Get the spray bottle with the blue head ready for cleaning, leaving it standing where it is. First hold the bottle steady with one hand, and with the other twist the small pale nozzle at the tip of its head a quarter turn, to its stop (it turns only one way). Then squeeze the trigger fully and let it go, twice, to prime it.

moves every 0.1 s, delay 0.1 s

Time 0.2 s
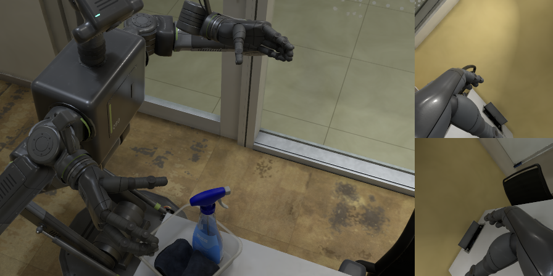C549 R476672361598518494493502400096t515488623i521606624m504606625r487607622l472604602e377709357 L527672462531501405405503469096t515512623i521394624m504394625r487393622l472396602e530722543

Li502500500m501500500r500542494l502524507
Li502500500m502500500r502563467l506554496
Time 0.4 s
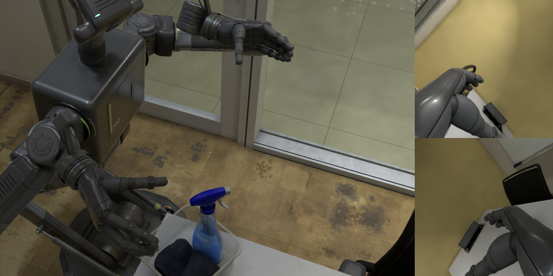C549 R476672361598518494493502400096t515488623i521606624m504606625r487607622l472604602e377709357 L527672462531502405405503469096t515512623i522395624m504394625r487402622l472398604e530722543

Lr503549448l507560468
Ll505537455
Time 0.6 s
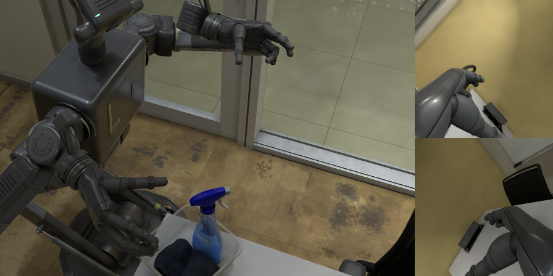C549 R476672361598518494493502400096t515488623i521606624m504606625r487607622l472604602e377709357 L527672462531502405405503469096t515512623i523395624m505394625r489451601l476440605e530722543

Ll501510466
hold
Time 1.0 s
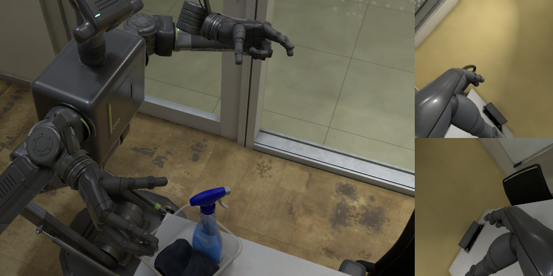C549 R476672361598518494493502400096t515488623i521606624m504606625r487607622l472604602e377709357 L527672462531502405405503469096t515512623i523395624m506394625r490460570l478462562e530722543

R503508503499495501500 L502505497501506499500t500489501i500514501m500512500
R506515505498492502500t500504501i500494501m500495500r500495500l500497502 L503509493503511498500t500488501i501512500m500512500
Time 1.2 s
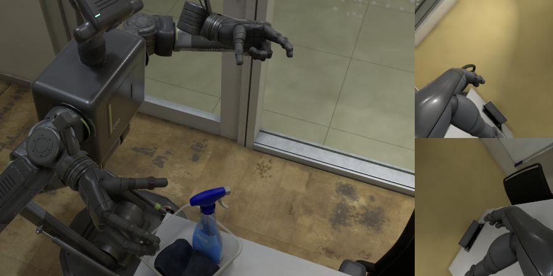C549 R476673362598519496495502400096t515491624i521602625m504603625r488603622l472603603e376709357 L527673462528502404404503472094t515508624i523402626m506398625r490459566l479461560e530723543

R507522506498489504500t500505500i500495500m500495500r500495500l500496502 L504513490504515498500t500487500i501510500m500512500
R508527507498487505500t500503500i500498500m500499500l500496502 L505515488505518498500t500488500i500511500m500512500
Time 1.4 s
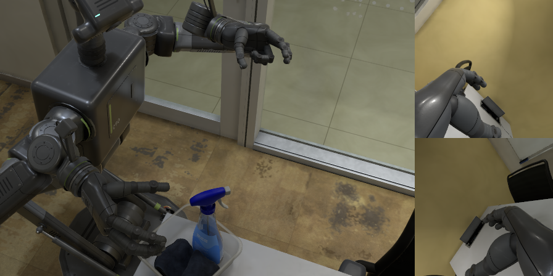C549 R478677363598520502502501400092t515493624i521599626m504601625r488601622l472601604e370708360 L527675460520504402402505480077t515500624i524410626m506406625r490459566l479461560e529726546

R508529507498487505500t500509501i500497500m500498500r500497500 L505516486505519498500t500487500i500511500m500512500
R508529508498487504500t500501500i500499500m500497500l500501500 L506516486505518497500t500488500i500510500m500512500
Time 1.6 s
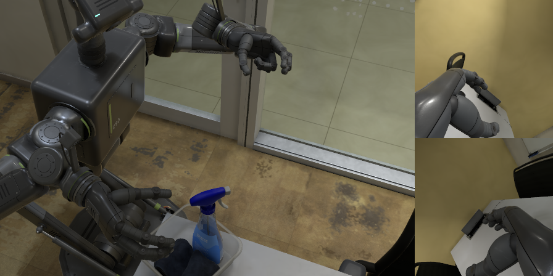C549 R479683364597524511511499401087t515496624i521597625m504599625r488598622l472598606e363706365 L528678457507508401400507494061t515492624i524417626m506414625r490459566l479461560e528731550

R507530508498487504500t500507501i500496501m500497500l501500500 L506516485505518497500t500495500i500501500m500502500e494510516
R507530509498486505500t500498500i500501500l500499500 L505515485505518498500t501486498i499506499m500506498r500500498l501499498
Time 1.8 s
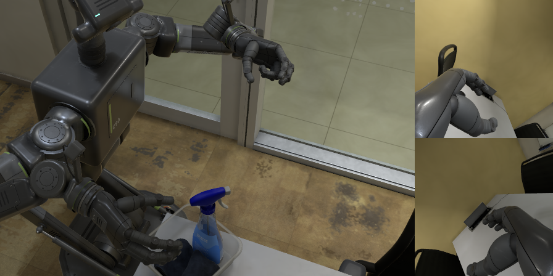C549 R481690366594527520521498402082t515499625i521595626m504597625r488597622l472599605e359705368 L529682453494512401401509507048t515485624i524423626m506421625r490459566l479461560e526735554

R507531510498486505500 L505516485505518498500t500499500i500502500m500503500r500501500l500499500
R507531511497487504500t500496499 L505516485505518498500t500496500i500505500m500504500
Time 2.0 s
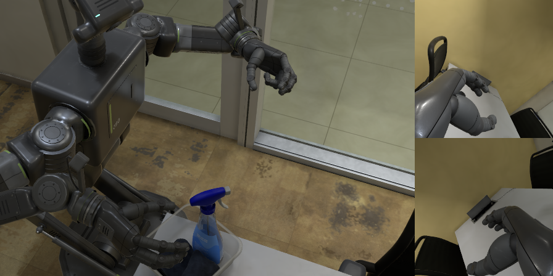C549 R482697368591530529531498405081t515500625i521595626m504596625r488597622l473596607e356705370 L529686450481515403403510521040t516479624i523425625m506423624r490459565l479461559e525736556

R506532512497487504500 L505516485505518498500t501487498i500508499m500508499r500500498l500500498
R506532513497486504500 L505516485505518497500t500502500i500499500m501500500r500499500l500501500
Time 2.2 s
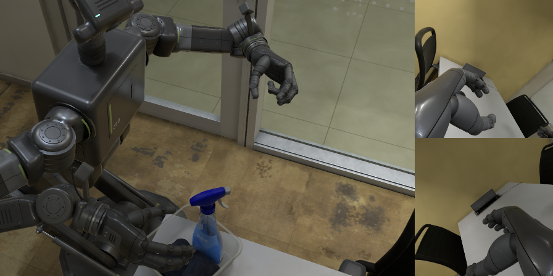C549 R483704371587533537540497408084t515498625i521596626m504596625r488597622l473594607e355704371 L530690447468519407407510534038t515479624i524427625m506425625r490460566l478461559e525737557

R506532513498486504500 L505515484505518497500
R505533514498487504500 L504516483506518497500m500496501
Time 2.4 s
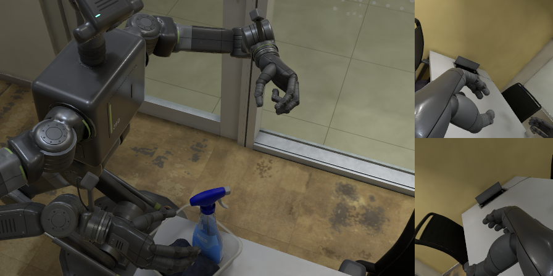C549 R484711374582537545549496413084t515497624i521596626m504596625r488597622l473594607e355702371 L530693443457524413412510546033t516476624i524428625m506427625r490460565l478461559e525737557

R505534515497487504500 L504517483506518497500r500500501
R506534516497487503500 L504517483505518497500
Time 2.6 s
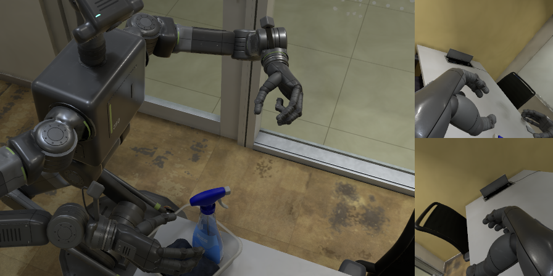C549 R485718377576540552558497418084t515497624i521596626m504596625r488597622l473594607e356701371 L531697440446528420419510558041t515481624i524425625m506425625r490459566l478461559e526737554

R506534516497487503500e515492490 L503517482505518498500
R506532517497487503500e517490489 L502516483505517498500
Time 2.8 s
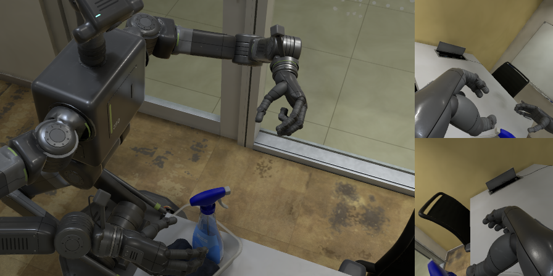C549 R486726381570542558565496424084t515497624i521596626m504596625r488597622l473594607e358699369 L531701436437532429428509569042t515482624i524425625m506425625r490460566l478462559e527737548

R505529516497488504500e518492489 L502515484504516497500
R505528516497489504500e516509487 L502515485504515497500
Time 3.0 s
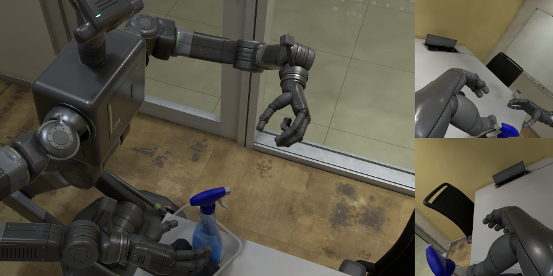C549 R487733384563545564572496431084t515497624i521596626m504596625r488597622l473594607e362697367 L532704433429535439437507577042t515482624i524425625m506425625r490460566l478462559e527737542

R506528519497489503500 L501517483505516497500
R507529522497487503500 L500518481505517497500
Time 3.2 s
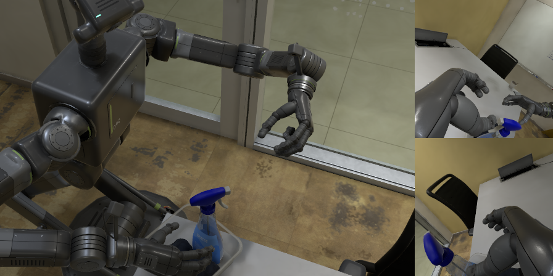C549 R488739388556548568578497437084t515497624i521596626m504596625r488597622l473594607e365698365 L532708429423538448446505584042t515482624i524425625m506425625r490460566l478462559e528737535

R507526520497488503500 L500518482504515498500
R507520518498490503500 L500515485503512498500
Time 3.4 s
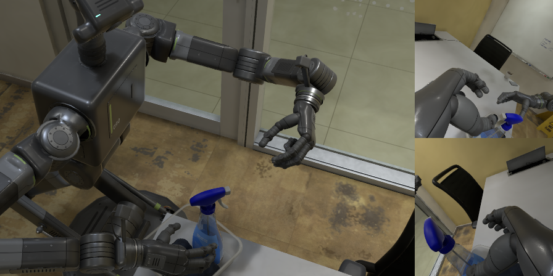C549 R489746392549550572583498445084t515497624i521596626m504596625r488597622l473594607e369704361 L532712425418541460457503590042t515482624i524425625m506425625r490460566l478462559e527735527

R505514515498493503500 L500512489503509499500
R504508511499496502500 L499508493502506499500
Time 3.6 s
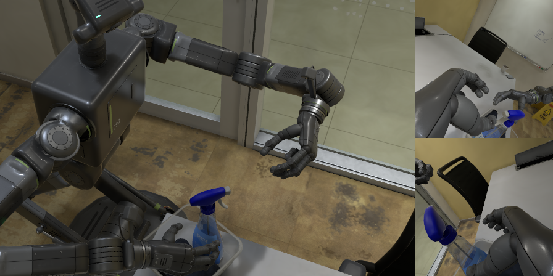C549 R491750395543552574587499451084t515497624i521596626m504596625r488597622l473594607e373708359 L532716422415543468465501594042t515482624i524425625m506425625r490460566l478462559e527733521

R502503507499498501500 L499504497501503499500
hold
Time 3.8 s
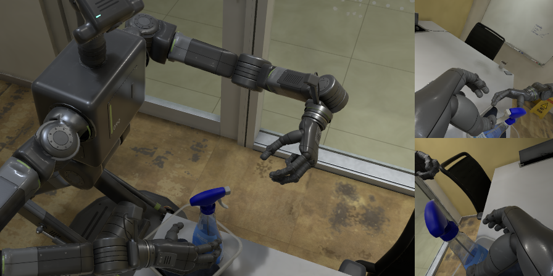C549 R491752397540553575588500453084t515497624i521596626m504596625r488597622l473594607e375709358 L532718421414543472469500595042t515482624i524425625m506425625r490460566l478462559e526732517

hold
hold
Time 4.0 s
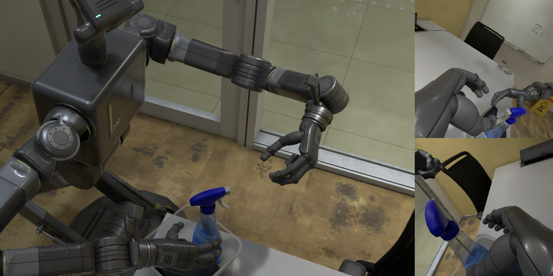C549 R491752397540553575588500453084t515497624i521596626m504596625r488597622l473594607e376710357 L532718421414544472469500595042t515482624i524425625m506425625r490460566l478462559e526731516

hold
R500498502 L499498502
R500497503 L499497503
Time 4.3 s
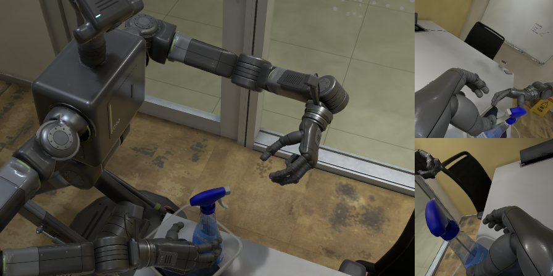C549 R491752397540553575588500453084t515497624i521596626m504596625r488597622l473594607e376710357 L532718421415544472469500595042t515482624i524425625m506425625r490460566l478462559e526731516

hold
hold
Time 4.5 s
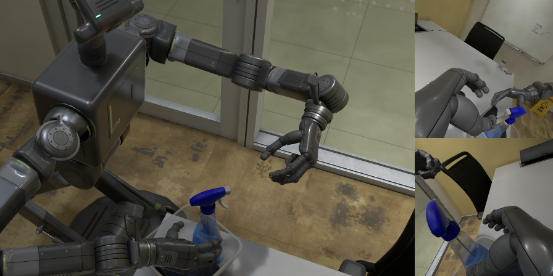C549 R491751398540553575588500453084t515497624i521596626m504596625r488597622l473594607e376710357 L532717421415544472469500595042t515482624i524425625m506425625r490460566l478462559e526731516

hold
R501503506t500504500i500497500m500497500r500497500l500496502 L498500501
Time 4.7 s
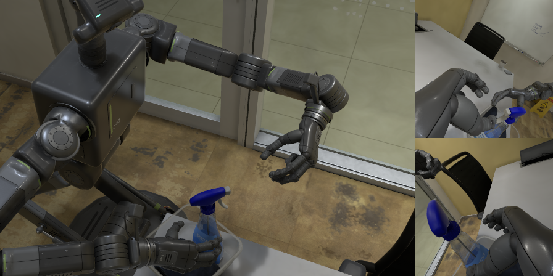C549 R491751398540553575588500453084t515497624i521596626m504596625r488597622l473594607e376710357 L532717421415544472469500595042t515482624i524425625m506425625r490460566l478462559e526731516

R503507512500499500500t500506500i500496500m500495500r500495500l500494502 L496500501
R505511518t500506500i500496500m500495500r500495500 L494501501
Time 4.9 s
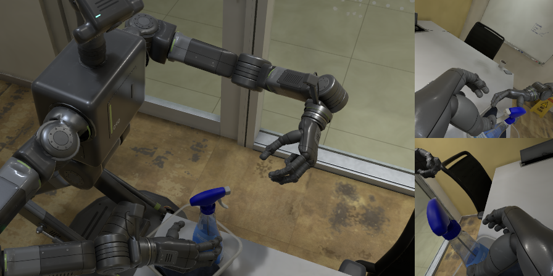C549 R492752399540553575588500453080t515499624i521594626m504595625r488595622l473592608e376710357 L531717421415544472469500595042t515482624i524425625m506425625r490460566l478462559e526731516

R507513522500499500500t500506500i500496500m500495500r500495500l500495500 L493502500
R507514523t500506500i500496500m500495500r500495500l500496500 L491503500
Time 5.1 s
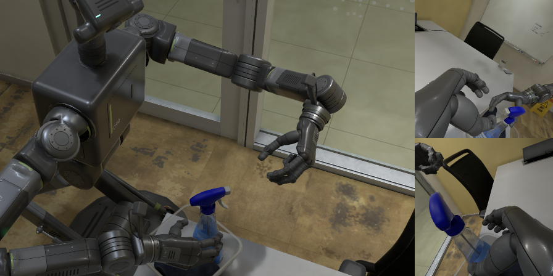C549 R493755403539553575589500454073t515503624i521592626m504591625r488592622l473588609e379712356 L530718421415544472469500595042t515482624i524425625m506425625r490460566l478462559e526732517

R506512519500499500500t500505500i500496500m500495500r500495500l500496500 L489504500
R505508514t500505500i500496500m500495500r500495500l500496500 L488504499
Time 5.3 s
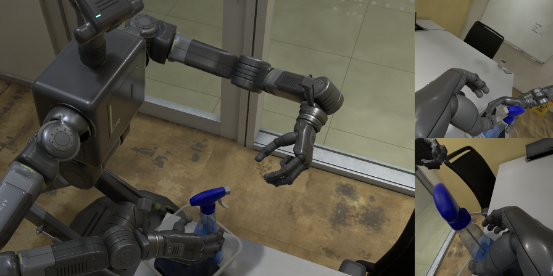C549 R495758407539553575589500454067t515507624i521589626m504588625r488588622l473584609e382715355 L528719421415544472469500595042t515482624i524425625m506425625r490460566l478462559e526733517

R504505511t500505500i500496500m500495500r500495500l500496500 L488504499500499500500
R502502507t500505500i500496500m500495500r500495500l500496500 L489505499
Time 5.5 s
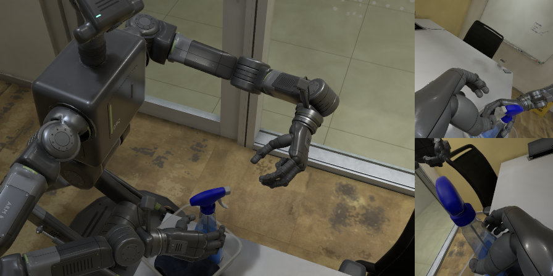C549 R496760409539553576589500454061t515510624i521587626m504585625r488585622l473582609e385718354 L526720420415544472469500595042t515482624i524425625m506425625r490460566l478462559e526735518

Rt500504500i500496500m500499500r500495500l500496500 L489505500
Rt500504500i500496500m500501500r500501500l500496500 L489504499
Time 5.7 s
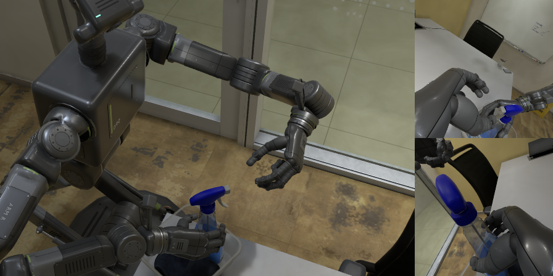C549 R496760410539553575589500454056t515513624i521584626m504583625r488583622l473579609e386719354 L524721420415544471468500595042t515482624i524425625m506425625r490460566l478462559e525737519

Rt500504500i500495500l500496500 L489504499
Rt500504500i500495500l500496500 L490504499
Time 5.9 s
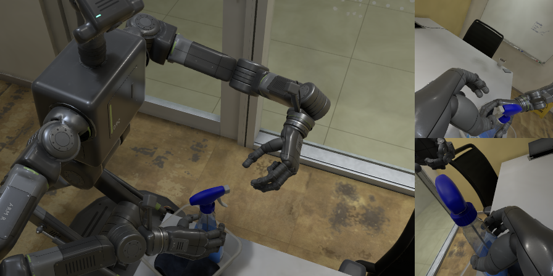C549 R496760410539553575589500454053t515515624i521582626m504583625r488583622l473577609e386719354 L521722419415544471468500595042t515482624i524425625m506425625r490460566l478462559e525738519

Rt500504500i500495500l500496500 L491503499
Rt500504500i500495500l500496500 L493502499
